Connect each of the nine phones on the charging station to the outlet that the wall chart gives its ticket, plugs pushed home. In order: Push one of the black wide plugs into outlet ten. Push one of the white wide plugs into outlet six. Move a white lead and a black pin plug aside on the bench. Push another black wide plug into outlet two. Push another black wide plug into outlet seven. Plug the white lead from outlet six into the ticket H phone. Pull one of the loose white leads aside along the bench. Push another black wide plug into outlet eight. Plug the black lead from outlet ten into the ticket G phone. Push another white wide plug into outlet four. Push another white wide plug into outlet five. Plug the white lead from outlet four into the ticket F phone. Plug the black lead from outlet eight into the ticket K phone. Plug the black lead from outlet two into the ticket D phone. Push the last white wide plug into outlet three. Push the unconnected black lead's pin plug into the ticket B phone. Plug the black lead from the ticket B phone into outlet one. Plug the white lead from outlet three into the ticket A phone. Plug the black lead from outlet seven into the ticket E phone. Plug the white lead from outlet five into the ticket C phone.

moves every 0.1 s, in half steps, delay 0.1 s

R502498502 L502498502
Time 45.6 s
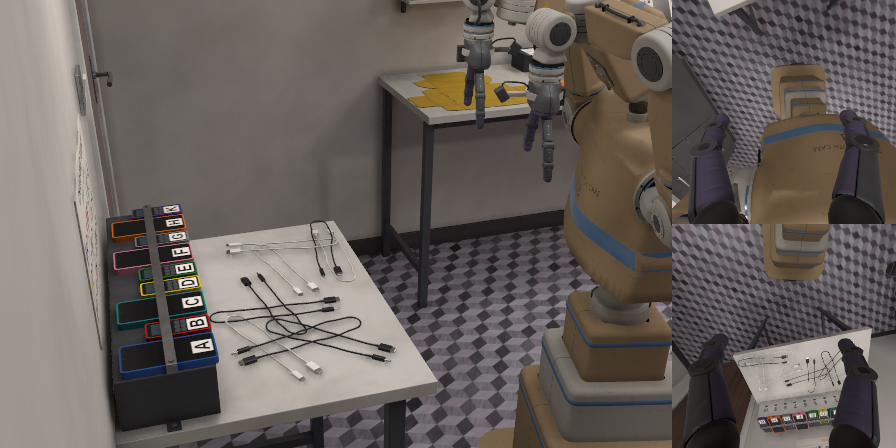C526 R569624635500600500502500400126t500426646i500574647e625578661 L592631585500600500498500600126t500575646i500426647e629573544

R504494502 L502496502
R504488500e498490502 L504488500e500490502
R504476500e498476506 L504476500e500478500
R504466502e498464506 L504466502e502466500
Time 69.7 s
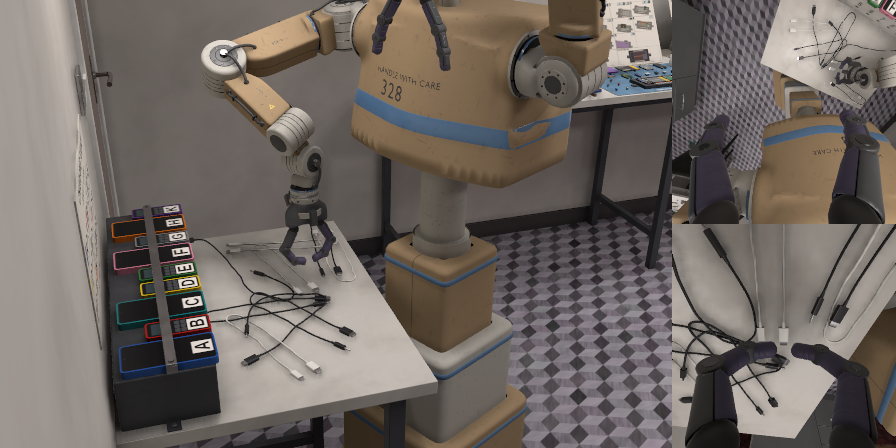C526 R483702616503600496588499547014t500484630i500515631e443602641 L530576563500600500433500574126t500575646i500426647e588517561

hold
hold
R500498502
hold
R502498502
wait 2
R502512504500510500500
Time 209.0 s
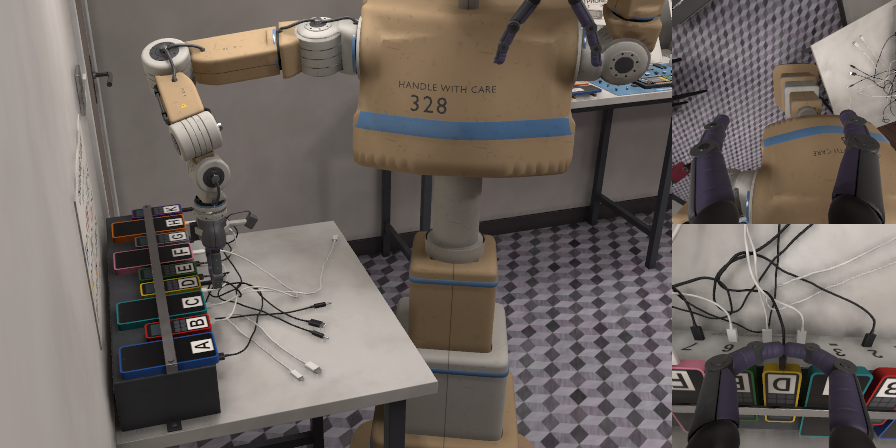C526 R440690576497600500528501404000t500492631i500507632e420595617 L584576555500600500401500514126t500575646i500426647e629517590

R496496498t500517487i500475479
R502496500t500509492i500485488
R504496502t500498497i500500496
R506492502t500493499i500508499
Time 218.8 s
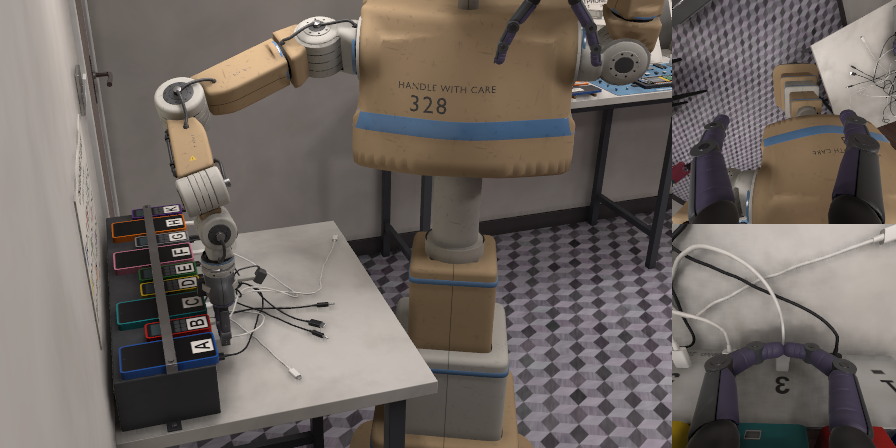C526 R445707554498600500528500404000t500492631i500506632e429608595 L583576555500600500401500514126t500575646i500426647e630517590

R506492504t500492500i500509499
R510476504t500492500i500510499
R518462506500494500500i500510501
R530466510500474500500t500498500i500504501
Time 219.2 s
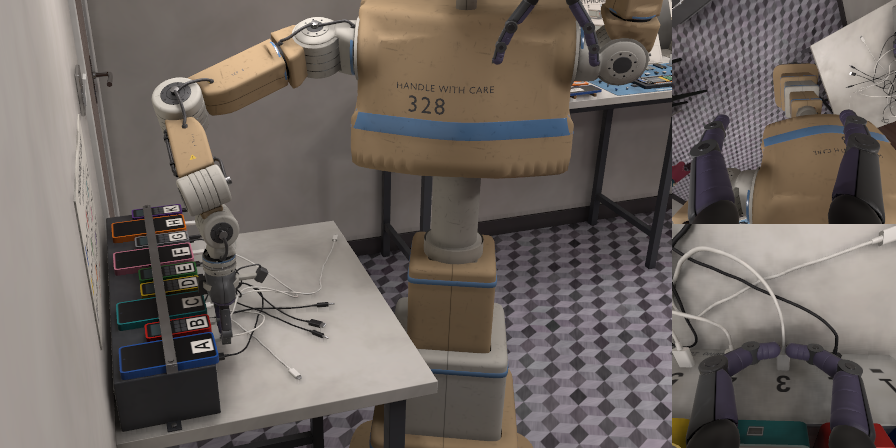C526 R446704554497600500528500404012t500485630i500513630e428606596 L583576555500600500401500514126t500575646i500426647e630517590

R540476512500454502500e500486492
R546484516500442502500i500499500
R546490516500438500500
R544494516500436500500
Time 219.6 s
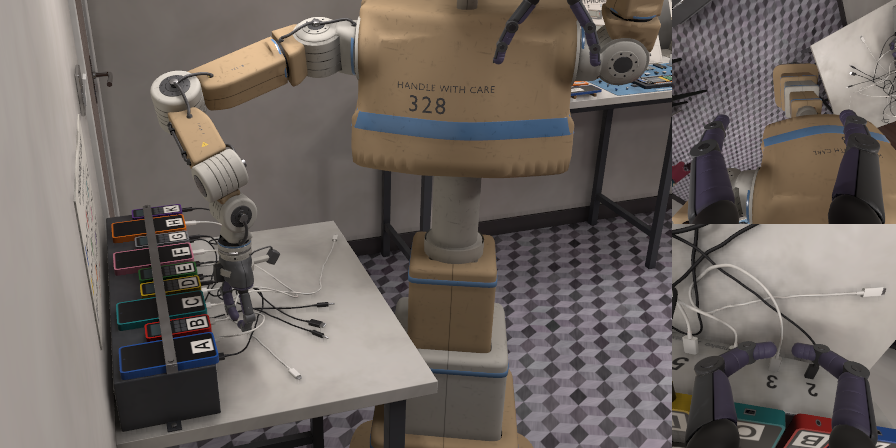C526 R455700557497600498560500420015t500484630i500516631e428605595 L583576555500600500401500514126t500575646i500426647e630517590

R544494514500436500500
R542494512500436500500
R538496514500438500500
R538496514500438500500
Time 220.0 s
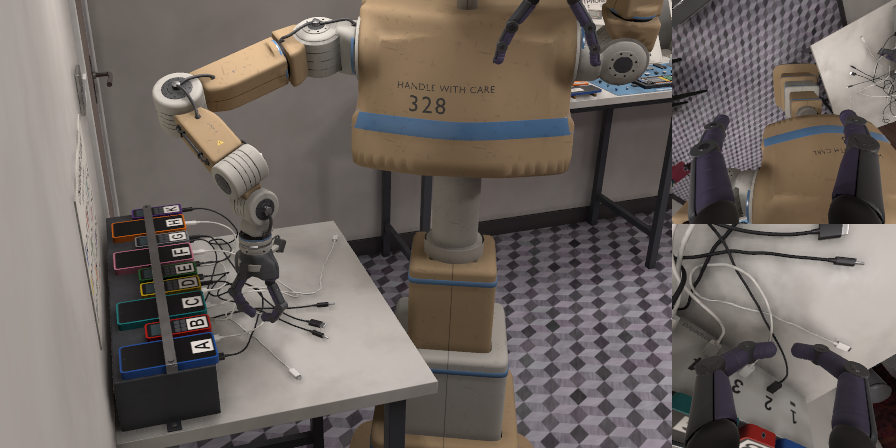C526 R464700560498600496590500457015t500484630i500515631e430605593 L583576555500600500401500514126t500575646i500426647e630517590

R538496514500436500500e508498484
R538494514500434500500
R538494514500436500500
R540496514500436500500
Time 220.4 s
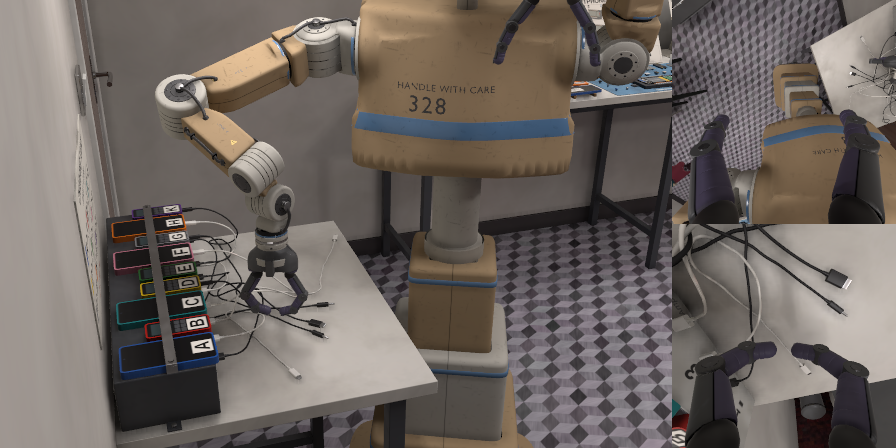C526 R471699563500600496600500504015t500484630i500515631e431606590 L583576555500600500401500514126t500575646i500426647e630517590

R540496514500436500500
R542494514500436498500
R542494516500436498500
R546496518500438500500
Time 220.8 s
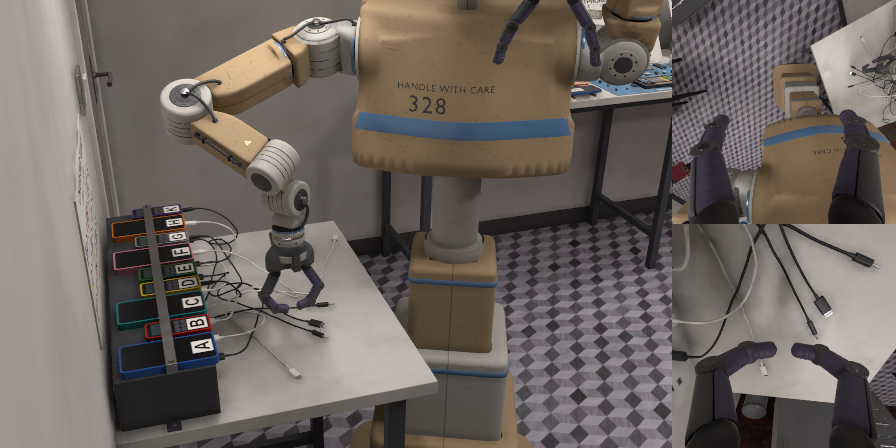C526 R480699565503600496586500551015t500484630i500515631e434607586 L583576555500600500401500514126t500575646i500426647e630517590

R546498518500442500500e524504470
R534508512500456500500e520506478
R518518506500470500500
R508514506500486500500
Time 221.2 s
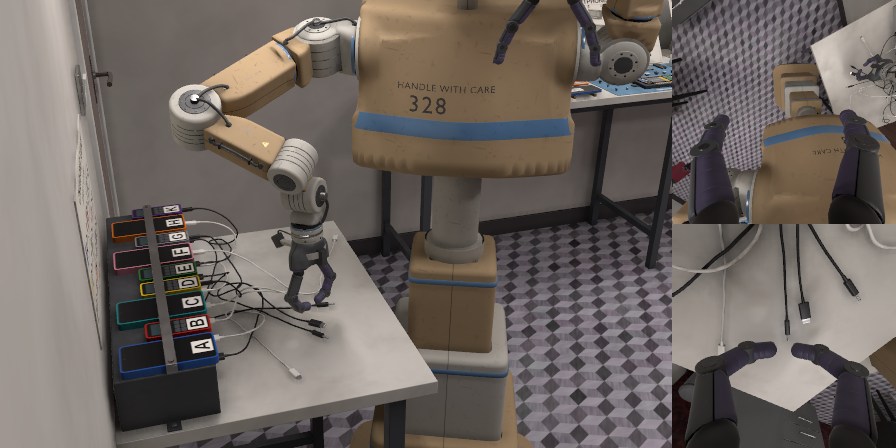C526 R488700568504600498561500579015t500484630i500515631e439609582 L583576555500600500401500514126t500575646i500426647e630517590

hold
hold
hold
R500502502500512500500
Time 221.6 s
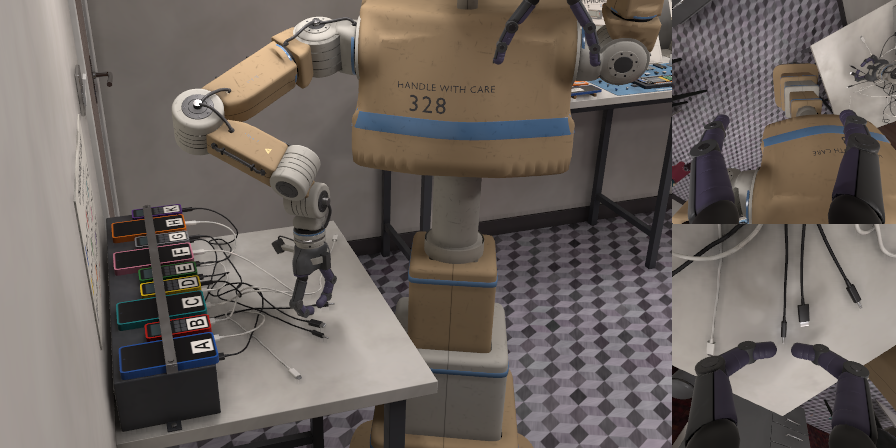C526 R488702569504600498558500582015t500484630i500515631e439609582 L583576555500600500401500514126t500575646i500426647e630517590

R498510504500524500500
R496514506500530500500
R494514508500534500500
R496514508502534498500
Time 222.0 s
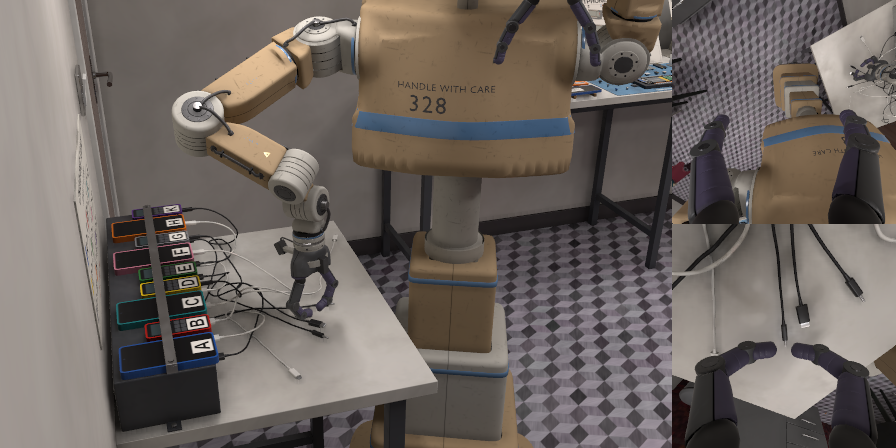C526 R487704569504600497571499570015t500484630i500515631e438612584 L583576555500600500401500514126t500575646i500426647e630517590

R498514508502532498500
R496514506500532500500
R498514504500534500500
R500516504500534500500
